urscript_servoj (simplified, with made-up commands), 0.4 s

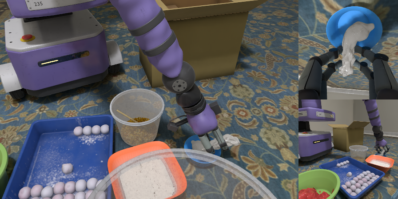R joints -8 90 23 73 -58 1 -97, 603 307 71, 24 40 -88, -93 37 -9, 19, tips 19 -16 147, 18 19 147, -18 17 147, -18 -20 146. Torso joints 49. Camera 930 -51 606, -70 33 -63, 44 90 -2
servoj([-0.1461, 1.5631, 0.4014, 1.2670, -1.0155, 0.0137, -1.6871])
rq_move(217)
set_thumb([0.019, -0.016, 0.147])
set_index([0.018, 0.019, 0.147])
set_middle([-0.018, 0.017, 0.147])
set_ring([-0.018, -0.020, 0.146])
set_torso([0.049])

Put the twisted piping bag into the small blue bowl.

servoj([-0.1446, 1.6198, 0.4149, 1.2102, -1.0305, 0.0201, -1.7002])
rq_move(247)
set_thumb([0.019, -0.004, 0.142])
set_index([0.018, 0.002, 0.141])
set_middle([-0.018, 0.001, 0.141])
set_ring([-0.018, -0.007, 0.141])
